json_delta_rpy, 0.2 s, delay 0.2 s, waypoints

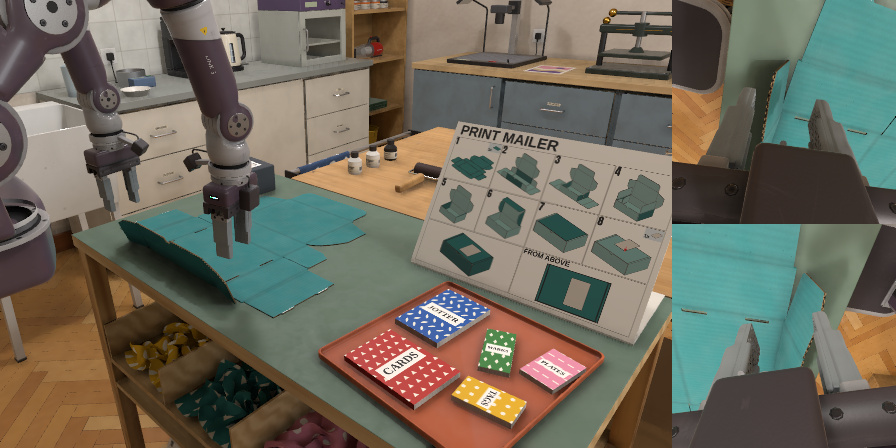R 425 -121 111, 0 8 -100, -93 -37 -3, 48. L 390 244 104, 3 1 -100, 99 13 3, 48. Base. Camera -44 -846 524, 64 65 -41, 70 -71 -2

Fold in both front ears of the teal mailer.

{"right": {"position": {"x": -26.1, "y": -3.2, "z": -7.7}, "rotation": {"roll": -4.6, "pitch": -2.1, "yaw": -26.5}}, "left": {"position": {"x": -0.2, "y": -0.4, "z": -0.6}, "rotation": {"roll": 0.1, "pitch": 0.1, "yaw": 0.0}, "grip": 0.52}, "base": {"forward": 0.1, "left": -0.4, "turn_left": 0.0}}
